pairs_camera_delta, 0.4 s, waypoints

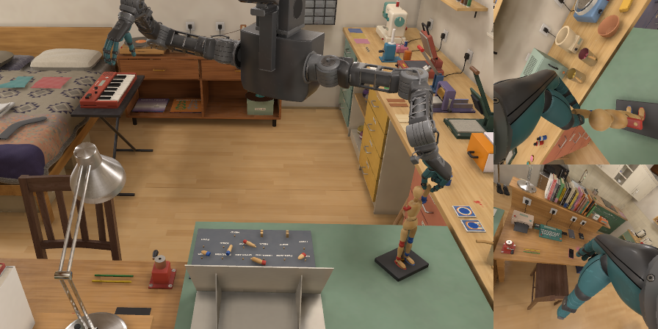R -481 -415 1786, 0 85 52, -52 45 -73, 96, tips 15 -12 123, 21 106 124, 4 106 125, -13 107 122. L 605 77 1522, -10 66 75, -94 -31 15, 4, tips 15 -32 125, 16 -58 126, 6 -45 65, -10 -42 57. Base. Camera 1186, 0 -85 -52

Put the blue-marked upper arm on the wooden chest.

R: position x=+0 y=+0 z=+0 thumb thumb_x=+0 thumb_y=+0 thumb_z=+0 index index_x=+0 index_y=+0 index_z=+0 | L: position x=+0 y=+1 z=+1 grip=+6 thumb thumb_x=+0 thumb_y=+5 thumb_z=+0 index index_x=-1 index_y=-5 index_z=+0 middle middle_x=+0 middle_y=+0 middle_z=+0 ring ring_x=+0 ring_y=+0 ring_z=+0 | base forward=+0 left=+0 turn_left=+0.0
